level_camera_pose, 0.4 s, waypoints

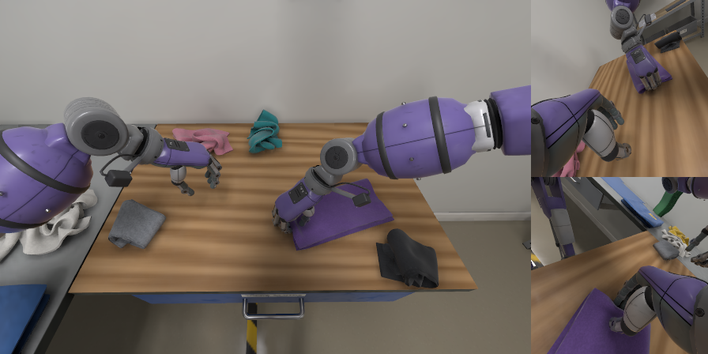R 73 486 250, 10 99 4, -95 11 -30, 21, tips 15 27 124, 21 63 126, 4 63 126, -12 62 121. L -146 381 292, 0 100 0, -86 0 -51, 35, tips 15 -22 124, 21 -72 125, 4 -71 126, -12 -72 122. Base. Head 0 50. Camera 1302, 0 77 64, 100 0 0
R518621312510599504405511470021t500500500i500500500m500500500r500500500 L464595323500600500414500449035t500500500i500500500m500500500r500500500 B500500500 E500500

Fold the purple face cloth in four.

R520622313510599503405511470000t500506500i500490500m500491500r500492501 E500499
